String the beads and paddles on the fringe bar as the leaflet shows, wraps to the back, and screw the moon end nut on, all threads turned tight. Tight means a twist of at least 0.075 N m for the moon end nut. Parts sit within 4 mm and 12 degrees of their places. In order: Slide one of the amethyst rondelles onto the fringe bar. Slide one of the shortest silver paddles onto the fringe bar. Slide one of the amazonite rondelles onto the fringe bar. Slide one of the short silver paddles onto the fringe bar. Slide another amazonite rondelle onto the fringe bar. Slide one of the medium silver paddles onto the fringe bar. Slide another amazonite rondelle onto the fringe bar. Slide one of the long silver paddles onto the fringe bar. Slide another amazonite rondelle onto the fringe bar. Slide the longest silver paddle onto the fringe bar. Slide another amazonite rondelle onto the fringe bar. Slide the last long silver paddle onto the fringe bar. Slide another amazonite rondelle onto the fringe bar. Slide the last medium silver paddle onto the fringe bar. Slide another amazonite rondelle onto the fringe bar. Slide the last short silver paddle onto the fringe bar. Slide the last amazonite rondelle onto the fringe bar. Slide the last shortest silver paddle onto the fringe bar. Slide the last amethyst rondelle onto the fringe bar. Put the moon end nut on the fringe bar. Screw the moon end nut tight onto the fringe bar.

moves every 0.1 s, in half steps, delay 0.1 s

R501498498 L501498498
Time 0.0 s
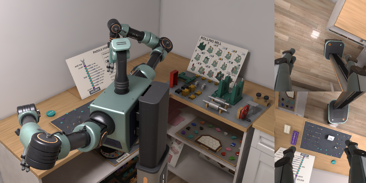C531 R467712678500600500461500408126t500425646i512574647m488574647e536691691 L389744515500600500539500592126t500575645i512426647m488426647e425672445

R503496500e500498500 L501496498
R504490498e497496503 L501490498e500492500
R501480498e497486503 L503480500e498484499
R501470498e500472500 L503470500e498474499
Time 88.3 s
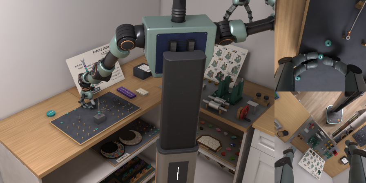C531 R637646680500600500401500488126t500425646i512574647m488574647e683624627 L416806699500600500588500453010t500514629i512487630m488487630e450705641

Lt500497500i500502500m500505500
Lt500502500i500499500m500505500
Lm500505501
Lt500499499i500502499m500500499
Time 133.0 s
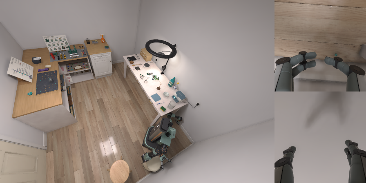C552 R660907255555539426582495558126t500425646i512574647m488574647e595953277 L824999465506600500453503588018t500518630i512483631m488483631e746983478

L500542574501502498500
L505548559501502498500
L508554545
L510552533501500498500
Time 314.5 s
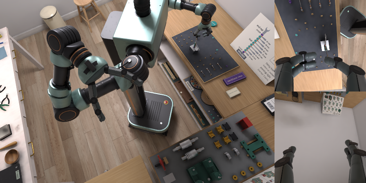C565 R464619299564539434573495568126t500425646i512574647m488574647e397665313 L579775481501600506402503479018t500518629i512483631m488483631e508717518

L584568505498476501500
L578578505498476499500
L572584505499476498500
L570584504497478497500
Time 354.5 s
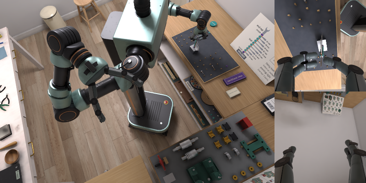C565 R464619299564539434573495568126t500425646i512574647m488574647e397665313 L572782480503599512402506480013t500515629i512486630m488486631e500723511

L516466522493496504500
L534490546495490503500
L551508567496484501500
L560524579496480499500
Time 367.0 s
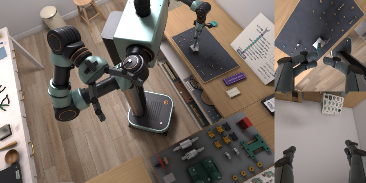C565 R464619299564539434573495568126t500425646i512574647m488574647e397665313 L569774481500600500454500411012t500515629i512486630m488486630e508702530

L512512439502522501500t500499500i500501500
L514524433504526501500t500499500
L515536429504528501500t500500501i500499501m500500501
L517548424502532501500t500499500i500501500m500501500
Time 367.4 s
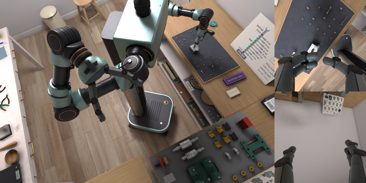C565 R464619299564539434574495568126t500425646i512574647m488574647e397665313 L572777468500600501440501420011t500514629i512487630m488487630e503725509

L517558424502534501500t500500501i500500501
L515564423504534501500
L515568421504536499500
L516568426502536499500
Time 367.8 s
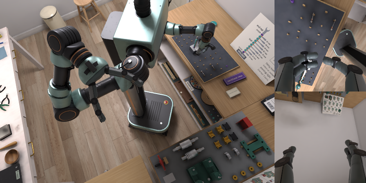C565 R464619299564539434574495568126t500425646i512574647m488574647e397665313 L575788454499600503425501434010t500514630i512487631m488487630e501738478

L516572427502534499500
L516574427502534499500
L515572436502532499500
L512572445501530498500
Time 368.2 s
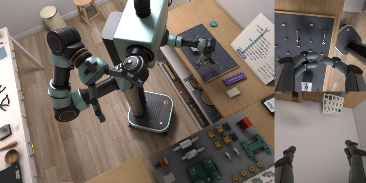C565 R464619299564539434574495568126t500425646i512574647m488574647e397665313 L578805436500600505409502458010t500515630i512487631m488487630e502740457

L508558465501522498500
L504542480501514498500
L502522494
L500510500
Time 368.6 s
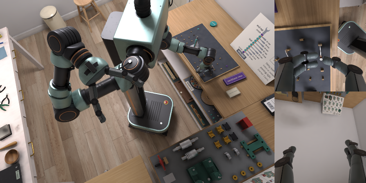C565 R464619299564539434573495568126t500425646i512574647m488574647e397665313 L580816429501600506404503471010t500515630i512487631m488487630e505739449

hold
hold
hold
L499510502500502500500
L499518504
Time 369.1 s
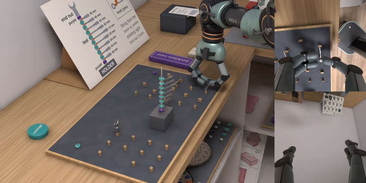C532 R719474526513539591402495517126t500425646i512574647m488574647e748520464 L545672537494600498581503442010t500515630i512487631m488487630e574594466

L496520498
L497516500
hold
hold
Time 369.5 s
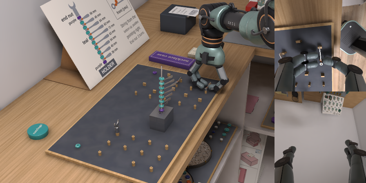C532 R719474526513539591402495517126t500425646i512574647m488574647e748520464 L544676537494600498581503441010t500515630i512487631m488487630e573594467

hold
Lt500495500i500506500m500505501
hold
Lt500495500m500505500
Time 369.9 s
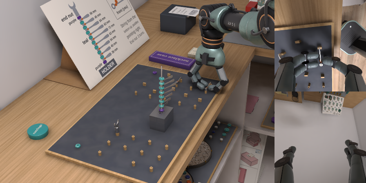C532 R719474526513539591402495517126t500425646i512574647m488574647e748520464 L544676537494600498581503441006t500512630i512489631m488489631e573594467

Lt500496499i500506499m500506499
Lt500501499i500501499m500501499
Lt500499498i500502498m500502498
Lt500498498i500502498
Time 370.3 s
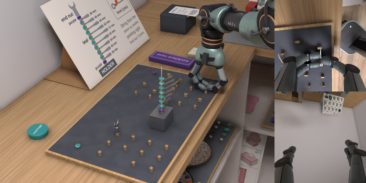C532 R719474526513539591402495517126t500425646i512574647m488574647e748520464 L544676537494600498581503441000t500510630i512493631m488493631e573594467

hold
Lt500497499
hold
L499492498
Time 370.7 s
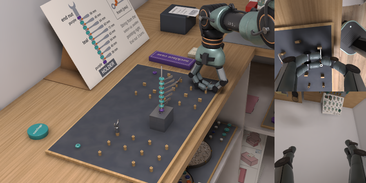C532 R719474526513539591402495517126t500425646i512574647m488574647e748520464 L544676537494600498581503441000t500510629i512493630m488493630e573594467

L499478498m500502500
L491456491
L477432477501500502500
L463420462501502502500
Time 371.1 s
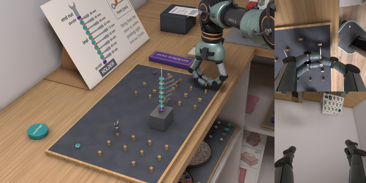C532 R719474526513539591402495517126t500425646i512574647m488574647e748520464 L543670536494600498581504441000t500509629i512493630m488493631e574594465

L455418451
L450422447500502500500
L448424444m500503498
L448426444500502500500
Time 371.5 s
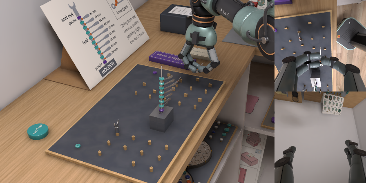C532 R719474526513539591402495517126t500425646i512574647m488574647e748520464 L534653526493600499580505440000t500509629i512493630m488493631e569595455

L448428444500502500500
L443428440501502502500
L442436438
L442446438500502500500
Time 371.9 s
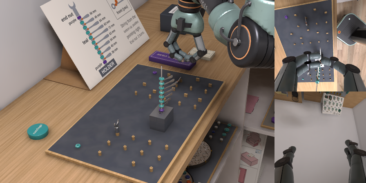C532 R718474526513539591402495517126t500425646i512574647m488574647e748520464 L523638514492600500579507439000t500510629i512493630m488493630e552592440

L443460440500502500500
L449474445
L461490459
L475500476500502500500
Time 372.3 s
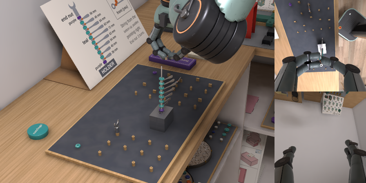C532 R718474525513539591402495516126t500425646i512574647m488574647e748520464 L512630502491600500578507438000t500510629i512493630m488493630e525576424

L489504488
L498502497
hold
hold
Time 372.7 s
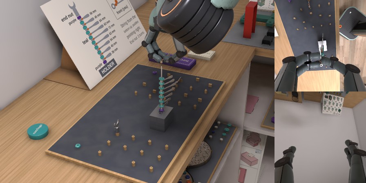C532 R718474525513539591402495517126t500425646i512574647m488574647e748520464 L510631500492600501578507438000t500510629i512493630m488493630e519569420

hold
L499508498
L499516498
L500520500
L500520500498500501500
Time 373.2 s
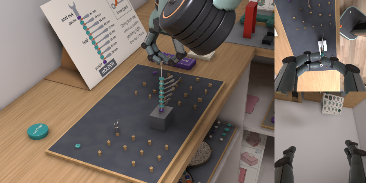C532 R718474525513539591402495517126t500425646i512574647m488574647e748520464 L509632500491600501578507438000t500510629i512493630m488493630e520570420

L498524501493500505500
L498530501489502508500
L500528500490502510500
L500522500491502509500
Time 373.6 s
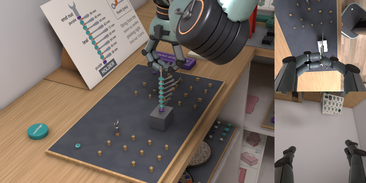C532 R718474525513539591402495517126t500425646i512574647m488574647e748520464 L509638499489599496578506437000t500510629i512493630m488493630e528578423

L500512500
L500506500
hold
hold
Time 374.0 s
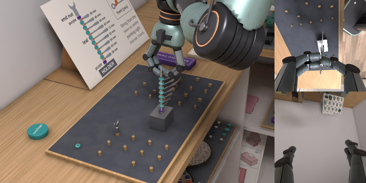C532 R718474526513539591402495517126t500425646i512574647m488574647e748520464 L509641499485599493577507436000t500510629i512493630m488493630e534582426

hold
hold
hold
Lt500499499i500501500m500501499
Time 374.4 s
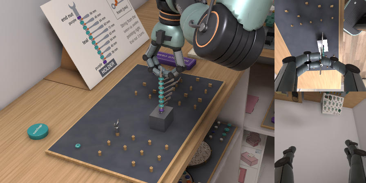C532 R718474525513539591402495517126t500425646i512574647m488574647e748520464 L509642499485599493577507436000t500510629i512493630m488493630e534582426

Lt500500499i500501500m500501500
Lt500502500i500498500m500498500
Lt500503500i500497500m500497500
Lt500504500i500495500m500495500
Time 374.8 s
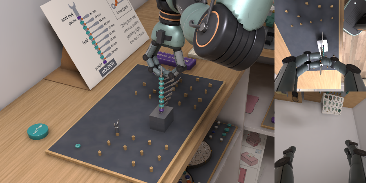C532 R718474525513539591402495517126t500425646i512574647m488574647e748520464 L509641499485599493577507436000t500510629i512493631m488493631e534582426

Lt500504500i500494500m500494500
hold
hold
hold
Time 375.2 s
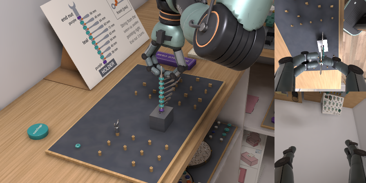C532 R718474525513539591402495517126t500425646i512574647m488574647e748520464 L509641499485599493577507436011t500515629i512487631m488487631e534582426

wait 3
L500476500502500496500
L501454502504500492500t500503501i500497500m500497500
L498442501505500489500
L495446496505498489500
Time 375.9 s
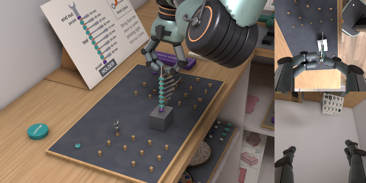C532 R718474526513539591402495517126t500425646i512574647m488574647e748520464 L509637499487599494577506436014t500516629i512485631m488485631e529579424

L474462487503494490500t500501500
L449484477503490493500
L424510466504486495500
L411528460502482496500
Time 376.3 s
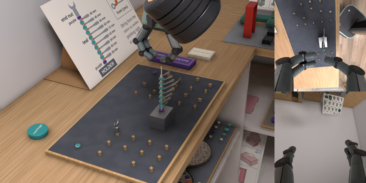C532 R718474525513539591402495517126t500425646i512574647m488574647e748520464 L504629497494600496579503439018t500518630i512483631m488483631e511561420

L407544458502480496500
L411556460502480496500
L417564463502482499500
L420570464503482500500
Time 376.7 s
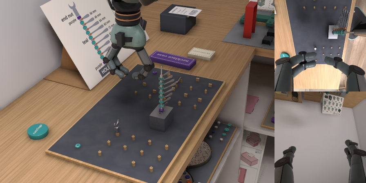C532 R718474525513539591402495516126t500425646i512574647m488574647e748520464 L485638489497600497587501451018t500518630i512483631m488483631e502547419

L423570464503482500500
L421572465502482499500
L422574467502482499500
L424576466502482499500
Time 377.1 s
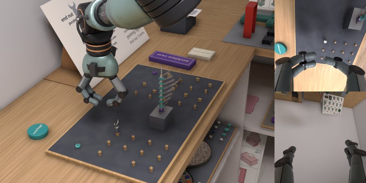C532 R718474525513539591402495517126t500425646i512574647m488574647e748520464 L468652481499600498593500463018t500518630i512483631m488483631e508559423

L435572470501484502500
L449564477501488502500
L463558482501490502500
L477546489501492502500
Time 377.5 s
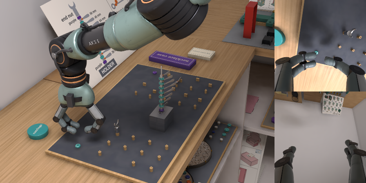C532 R718474525513539591402495516126t500425646i512574647m488574647e748520464 L456666475500600500596500473018t500518630i512483631m488483631e511569436

L490530497
L497516500498498501500
hold
L500502500
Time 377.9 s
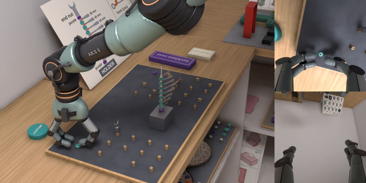C532 R718474526513539591402495517126t500425646i512574647m488574647e748520464 L451675473500600501598500478018t500518630i512483631m488483631e511572446

hold
hold
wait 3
L503498500
hold
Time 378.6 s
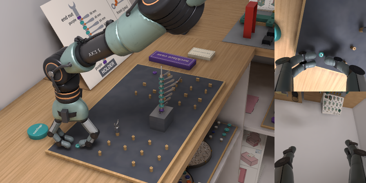C532 R718474525513539591402495517126t500425646i512574647m488574647e748520464 L451675473500600500598500478018t500518630i512483631m488483631e511572447

hold
hold
L501504502
L501512502
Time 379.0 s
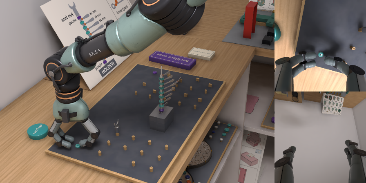C532 R718474525513539591402495517126t500425646i512574647m488574647e748520464 L451675473500600500598500478018t500518630i512483631m488483631e511572446

L503514500
L502512499
hold
hold
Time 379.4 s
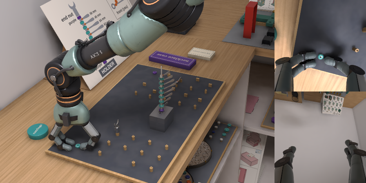C532 R718474525513539591402495517126t500425646i512574647m488574647e748520464 L451678473500600500598500478018t500518630i512483631m488483631e511573450

hold
Lt500495500i500505500m500505500
hold
Lt500495500m500505500
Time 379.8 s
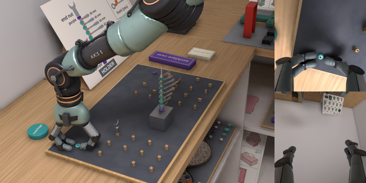C532 R718474525513539591402495517126t500425646i512574647m488574647e748520464 L451678473500600500598500478014t500516629i512485630m488485630e511573451

Lt500496500i500505500m500505500
Li500505500m500505500
Lt500499500i500502500m500505500
Lt500502500i500499500m500505500
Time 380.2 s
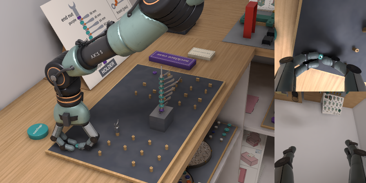C532 R718474525513539591402495517126t500425646i512574647m488574647e748520464 L451678473500600500598500478006t500512630i512489631m488491630e511573450

Lt500500499i500501500m500499500
Lt500498499i500502499m500500499
hold
hold
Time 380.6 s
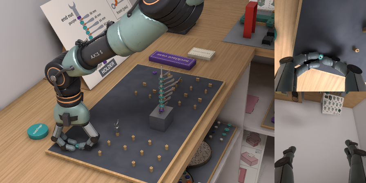C532 R718474525513539591402495517126t500425646i512574647m488574647e748520464 L451678473500600500598500478005t500513629i512489630m488492630e511573450

hold
L500484500
L502466503500498500500
L513448508500496500500
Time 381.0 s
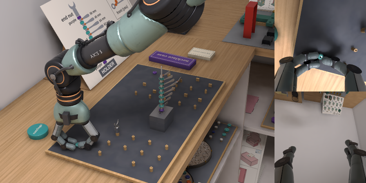C532 R718474526513539591402495517126t500425646i512574647m488574647e748520464 L452677474500600500598500478005t500512629i512489630m488493630e511573449

L528438515500492500500
L542434521500488500500
L549434527502486499500
L556436534502486499500
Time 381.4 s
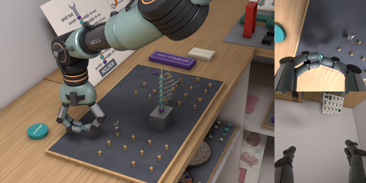C532 R718474525513539591402495517126t500425646i512574647m488574647e748520464 L456666476499600500599501483004t500512629i512489630m488493630e511568433

L557438535502488499500
L560438536500486497500
L560438536499486498500
L558440537500486500500
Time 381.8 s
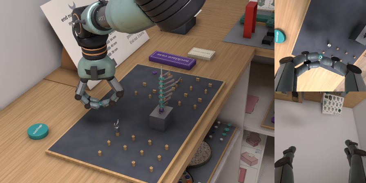C532 R718474525513539591402495517126t500425646i512574647m488574647e748520464 L468653483500600500600500493004t500512629i512489630m488493630e508560423

L560440536500486500500
L560442533500486497500
L562444532500486497500
L567450529499484498500
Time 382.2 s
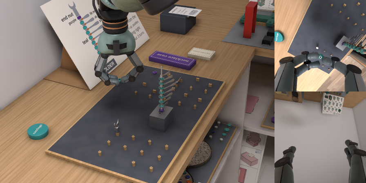C532 R718474525513539591402495517126t500425646i512574647m488574647e748520464 L483639491500600500600500504004t500512629i512489630m488493630e504551421

L573456524500484500500
L580464516502484499500
L585474509500486497500
L571488503499488498500
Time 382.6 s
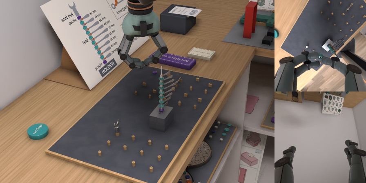C532 R718474526513539591402495517126t500425646i512574647m488574647e748520464 L496631495500600500599500515004t500512629i512489630m488493630e502547420

L556498499500490500500
L532502500
L512504499
L503504500499500498500
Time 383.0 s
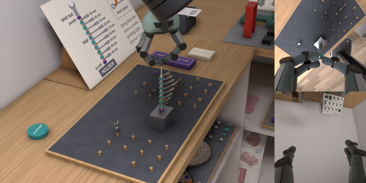C532 R718474525513539591402495517126t500425646i512574647m488574647e748520464 L508630495500600501598500521004t500512629i512489630m488493630e507553418

hold
hold
hold
L500506500
L501514502
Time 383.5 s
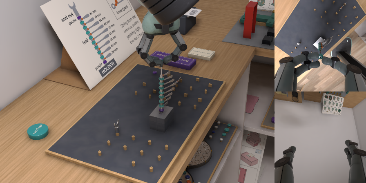C532 R718474525513539591402495517126t500425646i512574647m488574647e748520464 L508630495500600500598500521004t500512629i512489630m488493630e508554418

L501520502
L500522500
L499526498
L500526500
